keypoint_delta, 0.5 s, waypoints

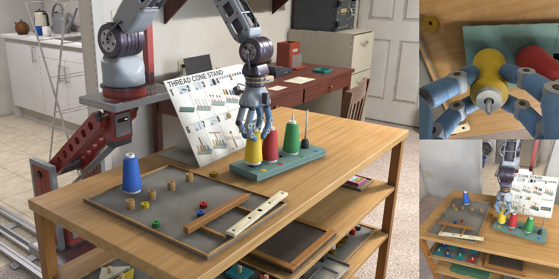R 133 434 1334, 0 100 -1, 76 0 65, 19, tips 19 -17 146, 18 18 146, -18 17 146, -18 -17 146. Base. Camera 564, 0 32 95, 100 0 0

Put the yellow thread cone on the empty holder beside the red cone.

R500512501503500502496500496t500500500i500500500m500500500r500500500 B500500500
